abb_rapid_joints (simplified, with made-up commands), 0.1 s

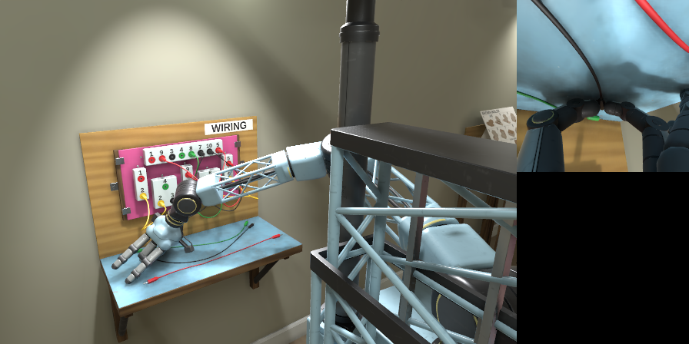R joints -75 73 70 85 -85 39 -56, -352 817 748, -41 39 -82, -77 -64 8, 5, tips 0 -17 158, 30 125 156, 0 12 161, -30 124 157. Torso joints 335. Base. Camera -457 -247 1342, 41 87 -29, 90 -43 -1
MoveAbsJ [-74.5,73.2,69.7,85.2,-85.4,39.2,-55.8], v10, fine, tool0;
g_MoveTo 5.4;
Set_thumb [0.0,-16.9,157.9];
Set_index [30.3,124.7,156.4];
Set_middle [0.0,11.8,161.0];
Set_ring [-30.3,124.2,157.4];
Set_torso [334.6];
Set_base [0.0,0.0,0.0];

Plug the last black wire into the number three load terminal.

MoveAbsJ [-74.0,72.1,70.0,86.5,-85.0,39.4,-55.1], v60, fine, tool0;
g_MoveTo 0.0;
Set_thumb [0.0,-8.0,151.9];
Set_index [30.3,120.1,160.5];
Set_middle [0.0,-4.8,149.3];
Set_ring [-30.3,118.2,162.4];
